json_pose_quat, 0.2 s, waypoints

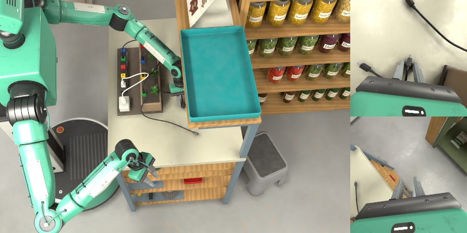R 483 -478 203, 38 -27 -89, -58 -82 1, 28. L 676 -40 15, 2 -39 -92, -100 -6 0, 26. Base. Camera 512 -987 1649, 6 47 -88, 99 -15 -1
{"right": {"position": [0.483, -0.478, 0.203], "rotation": [0.076, 0.926, -0.292, 0.227], "gripper": 0.028}, "left": {"position": [0.676, -0.040, 0.015], "rotation": [0.137, 0.715, -0.670, 0.145], "gripper": 0.026}, "base": [0.000, 0.000, 0.000]}

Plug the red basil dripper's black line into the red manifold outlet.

{"right": {"position": [0.484, -0.478, 0.202]}, "left": {"position": [0.675, -0.040, 0.009], "rotation": [0.138, 0.715, -0.671, 0.142], "gripper": 0.025}}
